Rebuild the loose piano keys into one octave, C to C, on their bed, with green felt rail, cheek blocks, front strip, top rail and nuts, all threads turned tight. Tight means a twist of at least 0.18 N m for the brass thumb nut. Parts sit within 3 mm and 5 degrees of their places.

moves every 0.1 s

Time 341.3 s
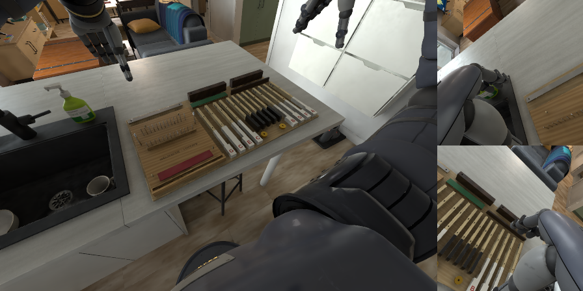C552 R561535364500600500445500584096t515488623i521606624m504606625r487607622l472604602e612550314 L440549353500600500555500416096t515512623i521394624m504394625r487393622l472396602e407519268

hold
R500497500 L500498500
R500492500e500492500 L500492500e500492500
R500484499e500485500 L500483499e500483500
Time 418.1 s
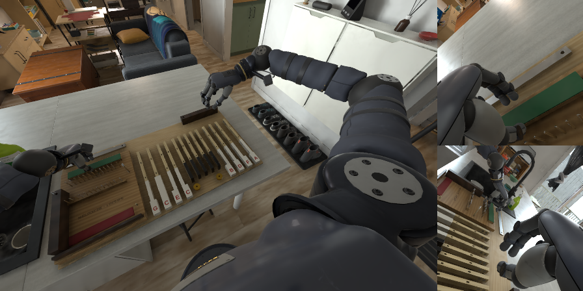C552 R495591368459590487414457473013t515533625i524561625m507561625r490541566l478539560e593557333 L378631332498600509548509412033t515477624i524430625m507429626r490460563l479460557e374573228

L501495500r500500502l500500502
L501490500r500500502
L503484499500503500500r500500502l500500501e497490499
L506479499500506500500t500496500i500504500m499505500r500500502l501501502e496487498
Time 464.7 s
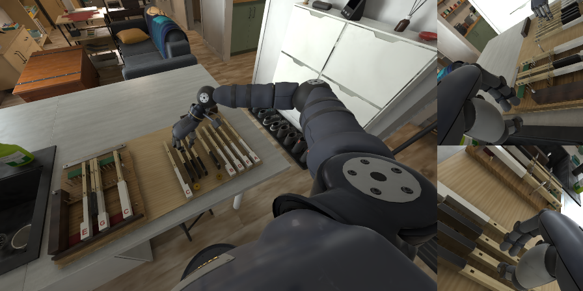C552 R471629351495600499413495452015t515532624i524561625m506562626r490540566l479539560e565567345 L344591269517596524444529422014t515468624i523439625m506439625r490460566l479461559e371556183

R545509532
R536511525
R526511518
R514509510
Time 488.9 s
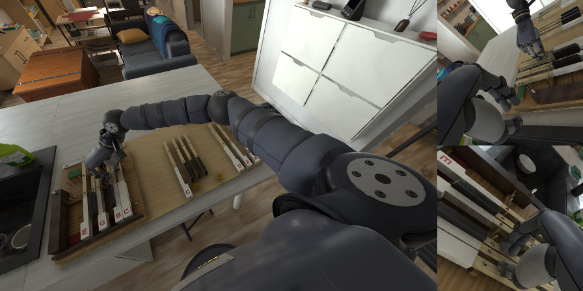C552 R405628320496600500412496453012t515534624i524561626m506561625r490542556l478542551e505569337 L344591269517596524444529422014t515468624i523439625m506439625r490460566l479461559e371556183

Rt500497501
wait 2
R501497501
R501491501t500497501
R501482501t500499500r500500502l500499501
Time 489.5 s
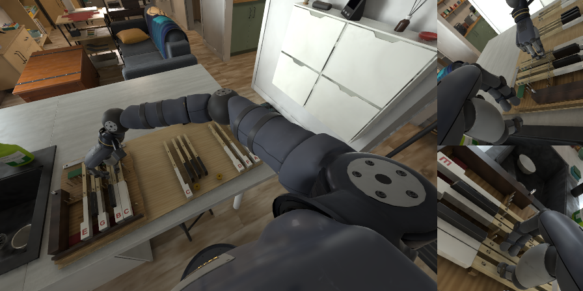C552 R405627320496600500412496453015t515531625i524561626m506562625r490542556l478542551e506568337 L344591269517596524444529422014t515468624i523439625m506439625r490460566l479461559e371556183

R504476501r500499504l500498504
R514476506t501501500r500501505l501497504
R525481513r500499506l501499505e523488514
R538491520t500501500e535493517
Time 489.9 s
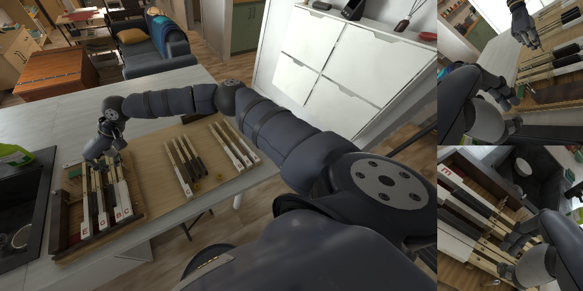C552 R411618323496600500412496454015t515532625i524561626m506562625r490541561l478539555e512564341 L344591269517596524444530422014t515468624i523439625m506439625r490460566l479461559e371556183

R549500525r500498503l500500503e547497518
R557507528499499499500r500500502
R559508530r500500502l500500502
R560510530l501500501
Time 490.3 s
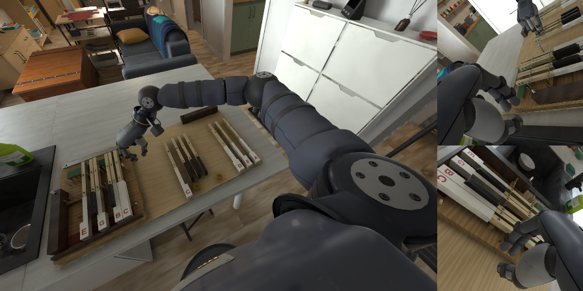C552 R433618334496600500412497453014t515532625i524561626m506562625r490540565l478539559e534563347 L344591269517596524444529422014t515468624i523439625m506439625r490460566l479461559e371556183

R559510530l501500501e555504502
R559510530e552500499
R559509530e551501495
R559510529499500499500e548502492
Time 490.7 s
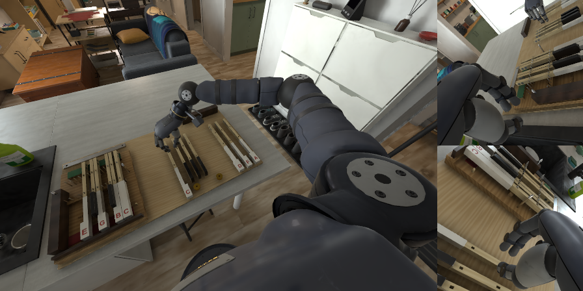C552 R459623347496600500412497453014t515532625i524561626m506562625r490540566l479539559e557565347 L344591269517596524444530422014t515468624i523439625m506439625r490460566l479461559e371556183

R559509530e544501490
R559510530499499499500e540499489
R559509530
R558509530
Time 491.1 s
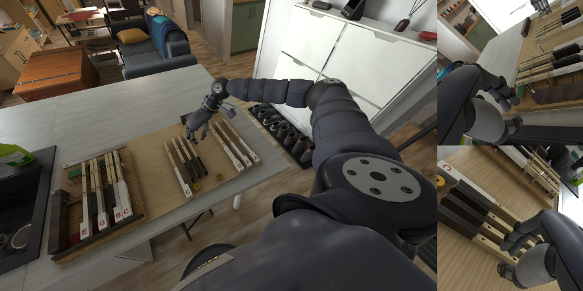C552 R484627359496600499412496452014t515532625i524561626m506562625r490540566l479539559e575565342 L344591269517596524444529422014t515468624i523439625m506439625r490460566l479461559e371556183

R559510530
R558510530
R556509529e519497490
R549510525e513497493
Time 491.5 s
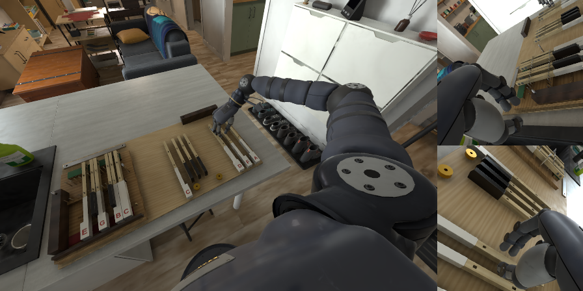C552 R509631372496600499412496452014t515532625i524561626m506562625r490540566l479539559e586565336 L344591269517596524444529422014t515468624i523439625m506439625r490460566l479461559e371556183

R539510519e507498497
R525508512
R513505507
hold
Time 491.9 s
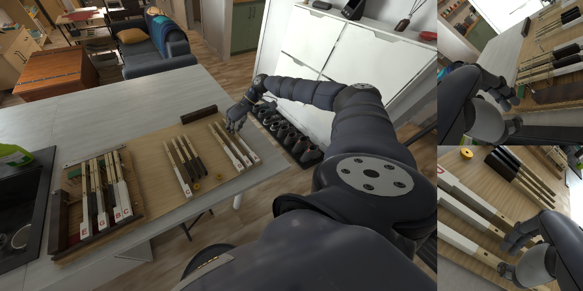C552 R521634378497600499412496452014t515532625i524561626m506562625r490540566l479539559e589564335 L344591269517596524444529422014t515468624i523439625m506439625r490460566l479461559e371556183

hold
hold
R500500500
hold
R500503500
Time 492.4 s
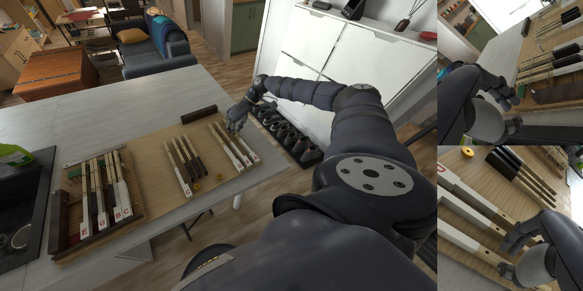C552 R521634378497600499412497452014t515532625i524561626m506562625r490540566l479539559e589564335 L344591269517596524444529422014t515468624i523439625m506439625r490460566l479461559e371556183

R500506500499500500500
R500508500
R500508500
R500507500
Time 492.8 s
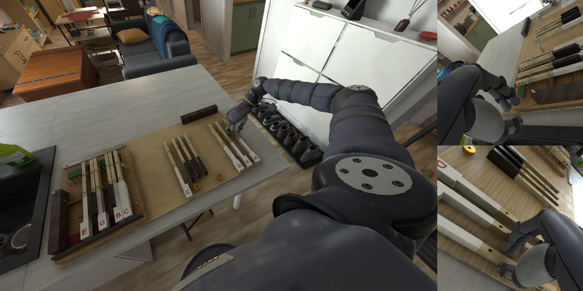C552 R521637378497600498412496452014t515532625i524561626m506562625r490540566l479539559e588566335 L344591269517596524444529422014t515468624i523439625m506439625r490460566l479461559e371556183

R500505500
hold
hold
Rt500505500i500495500m500496500
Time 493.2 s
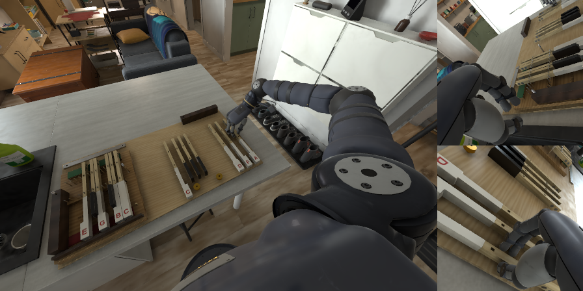C552 R521639378497600498412496452014t515532625i524561626m506562625r490540566l479539559e587566335 L344591269517596524444529422014t515468624i523439625m506439625r490460566l479461559e371556183

Rt500506500i500494500m500495500
Rt500506500i500494500m500495500
Rt500503499i499498499m500499499
Rt501508497i499496498m500497498
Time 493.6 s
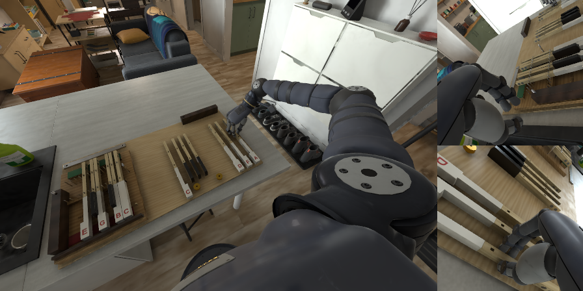C552 R521639378497600498412496452008t515535625i524558626m506558625r490540566l479539559e587566335 L344591269517596524444529422014t515468624i523439625m506439625r490460566l479461559e371556183

Rt501514495i498493497m499495497r500500497l500500497
Rt502517494i498491497m499493497
Rr500500497l501500497
Rt502515495r500500497l501501498
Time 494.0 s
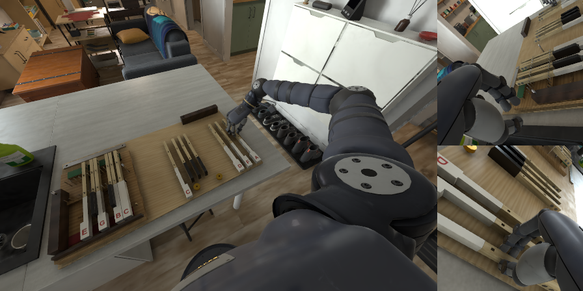C552 R521639378497600498412496452006t514536624i524557626m506558625r490540563l479539556e587566335 L344591269517596524444529422014t515468624i523439625m506439625r490460566l479461559e371556183

Rl501501498
Rr500500497l500500498
Rr500500497l500500498
R500496500
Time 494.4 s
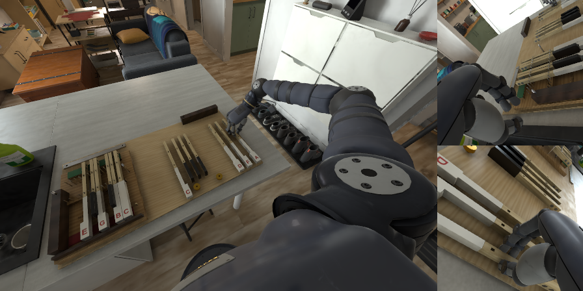C552 R521639378497600498412496452006t514536625i524557626m506558625r490540559l479540553e587566335 L344591269517596524444529422014t515468624i523439625m506439625r490460566l479461559e371556183

R499491499r500501498l500501498
R497483498
R492479495
R481478490r500501499l500501499
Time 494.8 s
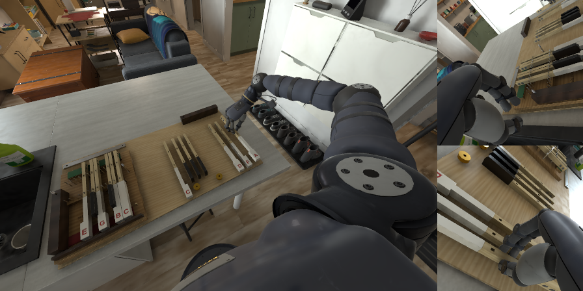C552 R518632376497600498412496452006t514536625i524557626m506558625r490541558l478541552e588564335 L344591269517596524444529422014t515468624i523439625m506439625r490460566l479461559e371556183

R469480484
R457484478
R449489474r499501499e483499510
R444491471e478499512
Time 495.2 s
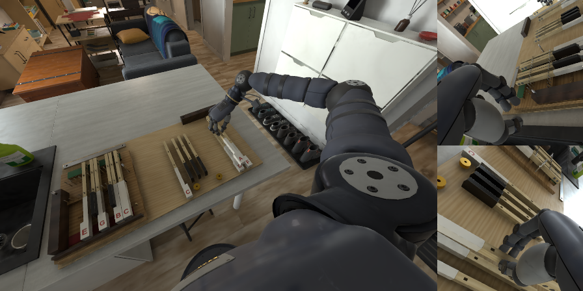C552 R499626367497600498412497452006t514536625i524557626m506558625r490542557l478542551e584564337 L344591269517596524444529422014t515468624i523439625m506439625r490460566l479461559e371556183

R443492471e473501513
R443493471e470501513
R443492470500501500500
R444492470
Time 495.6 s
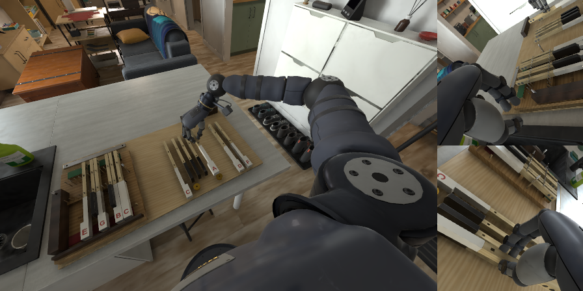C552 R475622354498600498412497453006t514536625i524557626m506558625r490542556l478542551e571564343 L344591269517596524444529422014t515468624i523439625m506439625r490460566l479461559e371556183

R444492470
R443492471
R443492471e453498507
R444493471e449494505
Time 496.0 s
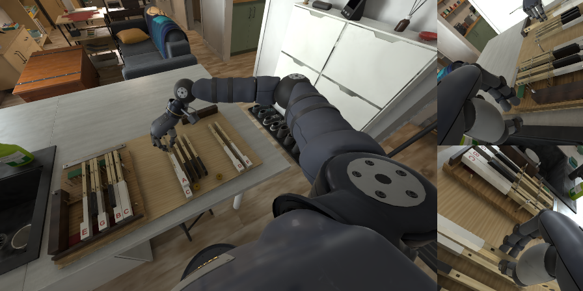C552 R450619342498600498412497453006t514536625i524557626m506558625r490542556l478542551e552565347 L344591269517596524444529422014t515468624i523439625m506439625r490460566l479461559e371556183

R444492471
R443492471500501501500
R443492471
R444492471e444495489
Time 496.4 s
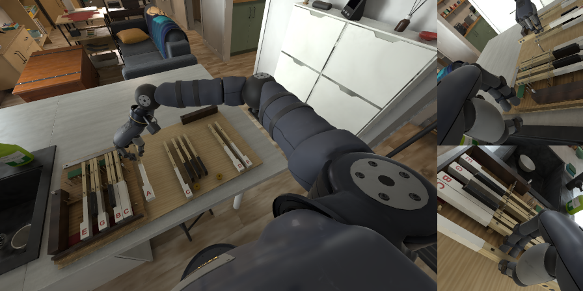C552 R426616330498600497411497454006t514536625i524557626m506558625r490542556l478542551e529563346 L344591269517596524444529422014t515468624i523439625m506439625r490460566l479461559e371556183

R445492471e444493485
R448494473e447496481
R453498475e453499479
R464504481501501501500
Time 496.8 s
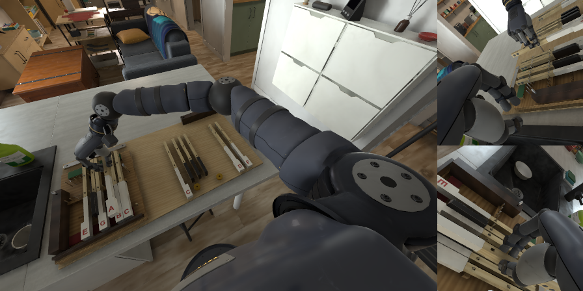C552 R404615319498600498411497454006t514536625i524557626m506558625r490542556l478542551e507562339 L344591269517596524444529422014t515468624i523439625m506439625r490460566l479461559e371556183

R475511488
R488516495
R496518498
R500515500
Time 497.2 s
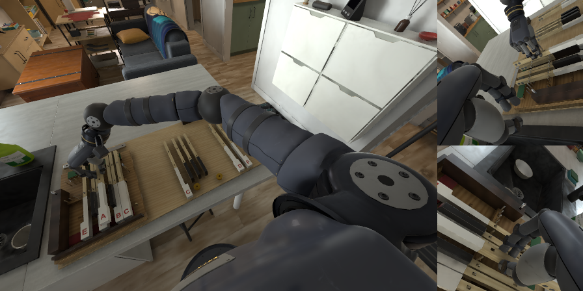C552 R399621316497600498411497454006t514536625i524557626m506558625r490542556l478542551e500565334 L344591269517596524444529422014t515468624i523439625m506439625r490460566l479461559e371556183

R501509501500500500500
R501504500
R500501500
hold
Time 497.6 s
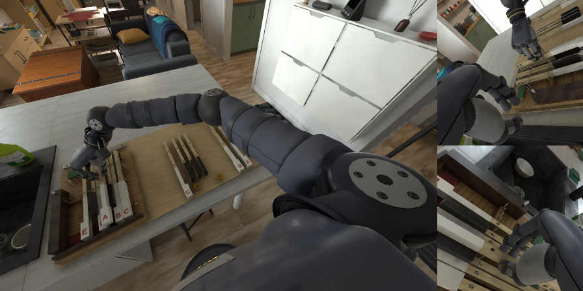C552 R399623317497600498411497454006t514536625i524557626m506558625r490542556l478542551e500567334 L344591269517596524444529422014t515468624i523439625m506439625r490460566l479461559e371556183

hold
R500500501499500500500
R500501501499500499500
R500503501
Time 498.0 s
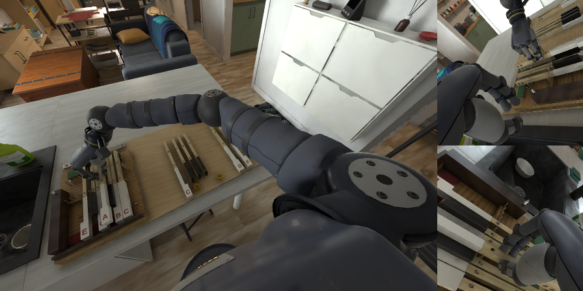C552 R399624317498600497411497454006t514536625i524557626m506558625r490542556l478542551e499567333 L344591269517596524444529422014t515468624i523439625m506439625r490460566l479461559e371556183

R500504501
R501505500
R501505500
R501505500
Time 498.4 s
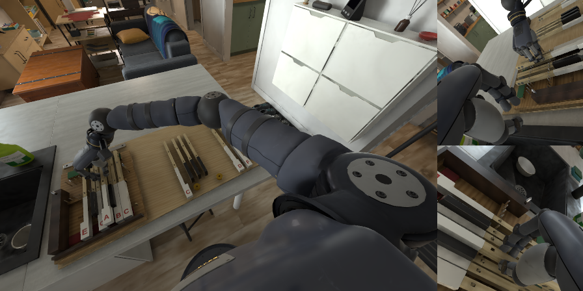C552 R399626317498600497411497454006t514536625i524557626m506558625r490542556l478542551e499568333 L344591269517596524444529422014t515468624i523439625m506439625r490460566l479461559e371556183

R500504500
hold
hold
hold
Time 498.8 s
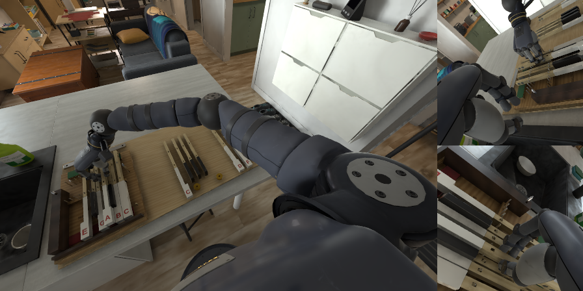C552 R399627317498600497411497454006t514536625i524557626m506558625r490542556l478542551e499569332 L344591269517596524444529422014t515468624i523439625m506439625r490460566l479461559e371556183

hold
R500502500
R501504499500500499500
R501505499
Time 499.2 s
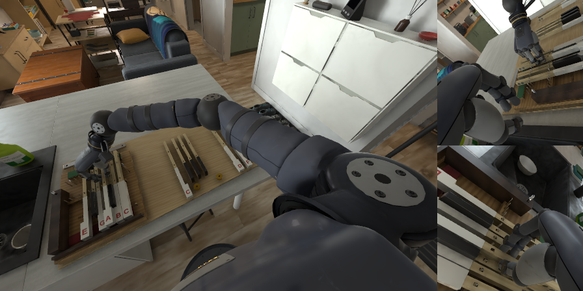C552 R399628317499600497411498454006t514536625i524557626m506558625r490542556l478542551e499569332 L344591269517596524444529422014t515468624i523439625m506439625r490460566l479461559e371556183

R500503500500500499500t501511496i499494498m500495498
Rt500504499i500498499m500498499
Rt500499500i500501500m500501500
Rt500498500i500502500m500502500
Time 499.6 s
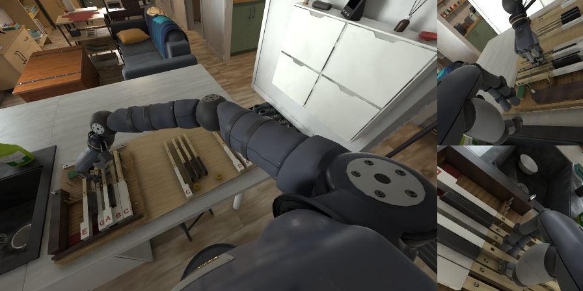C552 R399628317499600497411498454009t514535625i524559626m506559625r490542556l478542551e498570332 L344591269517596524444529422014t515468624i523439625m506439625r490460566l479461559e371556183

Rt500496500i500503500m500503500
hold
hold
Rt500497500m500499500
Rm500499500
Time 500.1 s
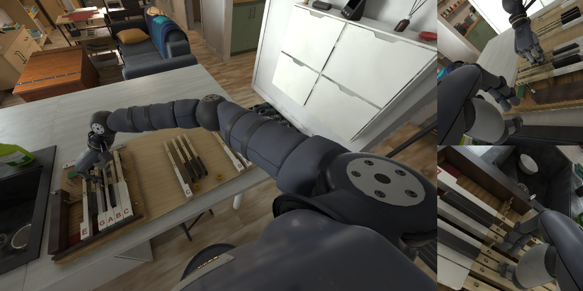C552 R399628317500600497411498454014t514532624i524561626m506561625r490542556l478542551e498570332 L344591269517596524444529422014t515468624i523439625m506439625r490460566l479461559e371556183

hold
Rt500498501
Rt500498501
hold
Rt500497501
R501497500
R502492501
R505485503t500499500i500501500r500499502l500499501
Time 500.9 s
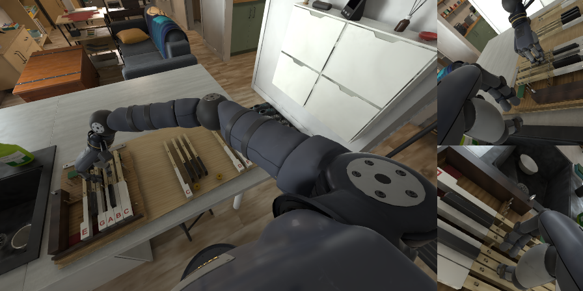C552 R400627317500600497411498454016t514530625i524561626m506561625r490542556l478542551e499569332 L344591269517596524444529422014t515468624i523439625m506439625r490460566l479461559e371556183

R511480506499501502500t500502500l501498503e514487513
R523478513499502503500t501502499m500501500r500499506l501498506
R535478520499502503500r500499504l500500504
R546482525498503504500i500499500l500500503
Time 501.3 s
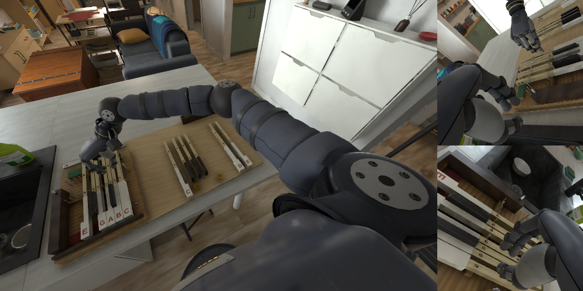C552 R409618322496600497410495456015t515532624i524562626m506561625r490541562l478540556e510564340 L344591269517596524444530422014t515468624i523439625m506439625r490460566l479461559e371556183

R552485529498503505500r500500502l500500502e562496523
R555487531498503506500
R555486531498503506500r500500502
R555487531497504505500r500500502l501500501
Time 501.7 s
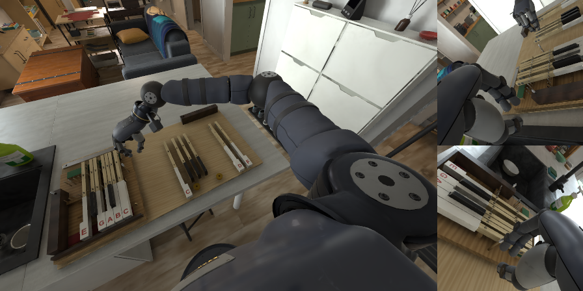C552 R431611334487599495409486461015t515532624i524561626m506562625r490540564l478540558e537563347 L344591269517596524444530422014t515468624i523439625m506439625r490460566l479461559e371556183

R555487531497504505500r500500502e562499500
R556487531498503505500e559497496
R555487531498503505500l500499501e557500491
R555488530498503505500e552500488
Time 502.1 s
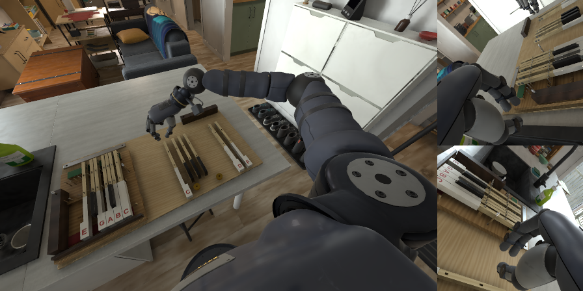C552 R454606347479597493408478467015t515532624i524561626m506562625r490540566l479540559e563564346 L344591269517596524444529422014t515468624i523439625m506439625r490460566l479461559e371556183

R555487531498503505500e550497485
R555487531498504505500e546496483
R555487531498504505500e541495482
R555487531498503505500
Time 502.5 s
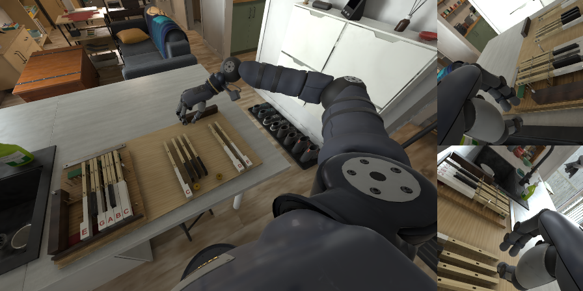C552 R478600360470595492409469472015t515532624i524561626m506562625r490540566l478539560e583562338 L344591269517596524444530422014t515468624i523439625m506439625r490460566l479461559e371556183

R555488530497503505500
R554488531497504506500
R553488530498504505500
R547489527499503504500
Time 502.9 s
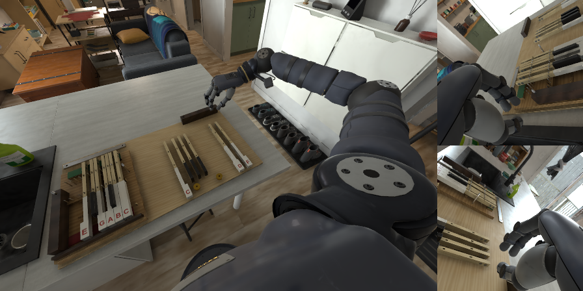C552 R501595373462592491411461478015t515532624i524561626m506562625r490540566l478539560e595560331 L344591269517596524444529422014t515468624i523439625m506439625r490460566l479461559e371556183

R539490522499502504500
R527494515
R516496509499501501500
R507499504
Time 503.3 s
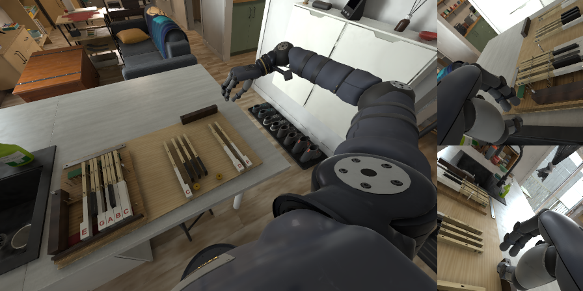C552 R513591380458590491412457481015t515532624i524561626m506562625r490540566l478539560e599559328 L344591269517596524444529422014t515468624i523439625m506439625r490460566l479461559e371556183

hold
R500500500
hold
B500500499
B500500493
